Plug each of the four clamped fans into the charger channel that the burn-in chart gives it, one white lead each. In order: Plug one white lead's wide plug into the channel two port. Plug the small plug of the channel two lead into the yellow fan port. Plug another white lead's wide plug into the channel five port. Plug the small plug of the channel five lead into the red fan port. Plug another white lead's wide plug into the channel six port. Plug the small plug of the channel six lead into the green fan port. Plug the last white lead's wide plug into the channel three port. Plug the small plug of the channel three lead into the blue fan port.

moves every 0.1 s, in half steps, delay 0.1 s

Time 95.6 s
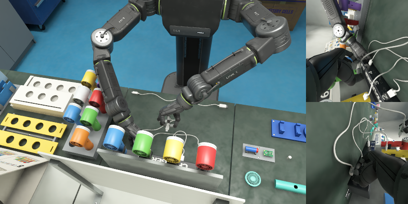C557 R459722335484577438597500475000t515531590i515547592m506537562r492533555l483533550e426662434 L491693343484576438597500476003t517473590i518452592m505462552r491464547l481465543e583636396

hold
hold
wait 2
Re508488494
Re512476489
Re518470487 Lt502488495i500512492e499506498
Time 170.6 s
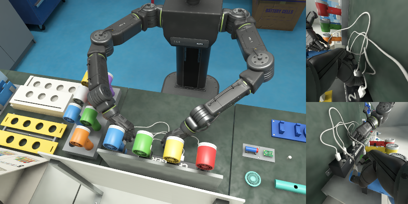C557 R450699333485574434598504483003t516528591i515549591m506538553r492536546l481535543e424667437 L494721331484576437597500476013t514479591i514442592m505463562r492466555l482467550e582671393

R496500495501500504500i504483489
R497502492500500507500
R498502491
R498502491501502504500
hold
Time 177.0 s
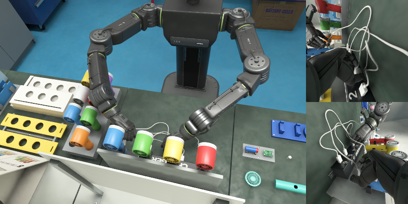C557 R450700335484576438597500476004t517527590i516552590m505536561r492534553l482533549e423666438 L493721328484576437597500476005t516473590i515448590m506463559r492466553l482467547e579674392

R512444546t499497500i500501501r500500502l500500501e479462531 L511438537t499503500i500499500r500500502l500500501e526446508
R513440548t500501499i500498500 L510436540t500499499i500502500l500500501
R508458534t500503499 L508454527l500500502
Rt500502499 Lr500500501
hold
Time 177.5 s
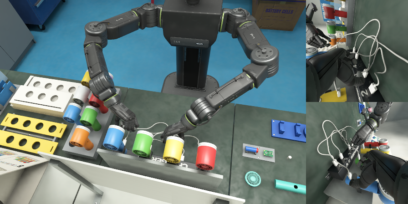C557 R452691342484576437597500475014t514521591i514557592m505536562r492534555l482533550e419660444 L494712334484576437597500476013t514479591i514443592m506463562r492466555l482467549e585664394

Lt500499500
hold
hold
R510498517500506500500t499494500i499506500 L505484526500486500500t499506500i499494500
R517500532500514500500t498489501i499511500 L510472550500472500500t498511501i499489499e501412524
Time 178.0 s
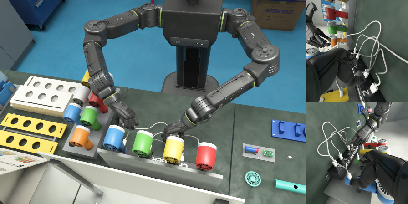C557 R452691342484577438597500476012t514522590i514557592m505536562r492534555l482533550e419659445 L495711334484576437597500476012t514478590i514443592m506463562r492466555l482467550e585663394

R525500549500520500500 L517460572500460500500i499490500e504390535
R529500561500524500500t499494500 L526454578500458500500t498506500e512406536
R532502561500526500500 L548452567501462502500t500502499e537432535
R532504559500526500500 L575450546501470502500
R531504557500524500500t501500500 L596450527501478502500t501501500
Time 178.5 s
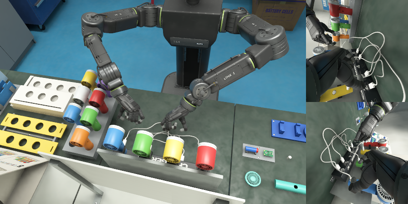C557 R456691351476576440593500463028t512511591i513568592m505536562r492534555l482533550e416653452 L499704345499576435600500498028t512488591i513433592m506463562r492466555l482467550e588646400

R528502554500522500500 L606452517
R525502549502520499500e500474520 L601458511502492499500
R523500543502518499500e498484514 L592462505502494499500e581506531
R519502538502516499500 L578470504502494499500e569512525
R517500532500514500500 L562474503
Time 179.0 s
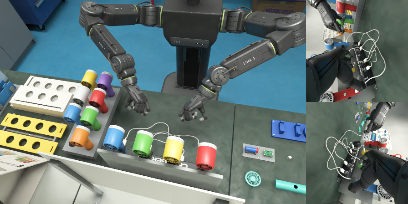C557 R461692361467576445586500449028t513511591i513568592m505536562r492534555l482533550e416645458 L518695349505576435600501508029t513489591i513432592m506463562r492466555l482467550e605642407

L542484503
hold
R502500506
hold
hold
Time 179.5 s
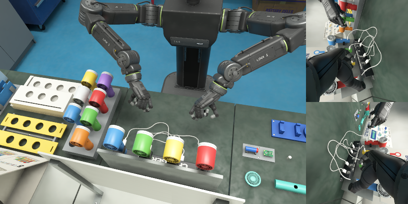C557 R463692365464576447583500444028t513511591i513568592m505536562r492534555l482533550e415644459 L527692349506576436599500510029t513489591i513432592m506463562r492466555l482467550e613643410

hold
hold
hold
hold
hold
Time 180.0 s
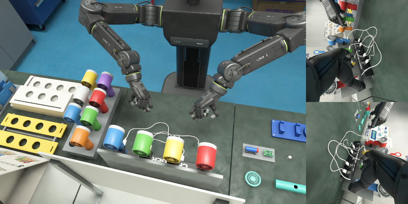C557 R463692365464576447583500444028t513511591i513568592m505536562r492534555l482533550e415644459 L527692349506576436599500510029t513489591i513432592m506463562r492466555l482467550e613643410

hold
hold
hold
hold
hold
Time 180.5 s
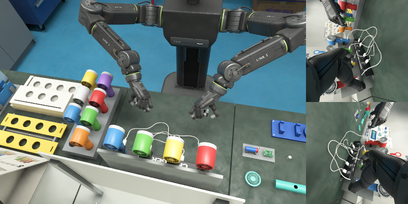C557 R463692365464576447583500444028t513511591i513568592m505536562r492534555l482533550e415644459 L527692349506576436599500510029t513489591i513432592m506463562r492466555l482467550e613643410

done
